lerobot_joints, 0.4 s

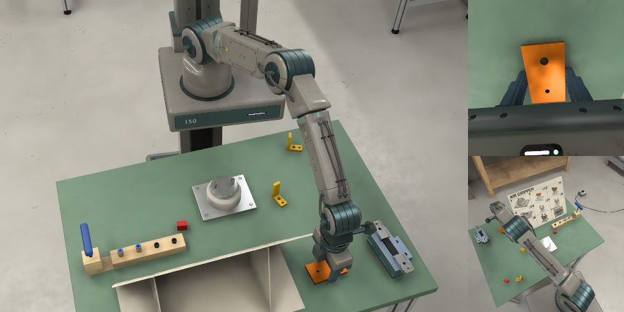R joints -25 62 -16 63 17 57 87, 689 201 13, -1 1 -100, 98 20 -1, 53. Torso joints 505. Base. Camera 1357 -195 1292, -63 14 -76, 19 98 3
{"j1.pos": -25.3, "j2.pos": 62.4, "j3.pos": -15.7, "j4.pos": 63.1, "j5.pos": 17.3, "j6.pos": 57.1, "j7.pos": 86.7, "grip.pos": 49, "t1.pos": 505.0, "forward.pos": 0.0, "left.pos": 0.0, "turn_left.pos": 0.0}

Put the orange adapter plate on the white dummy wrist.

{"j1.pos": -26.8, "j2.pos": 58.2, "j3.pos": -16.2, "j4.pos": 65.6, "j5.pos": 16.8, "j6.pos": 58.8, "j7.pos": 87.6, "grip.pos": 40, "t1.pos": 505.1, "forward.pos": 0.0, "left.pos": 0.0, "turn_left.pos": 0.0}
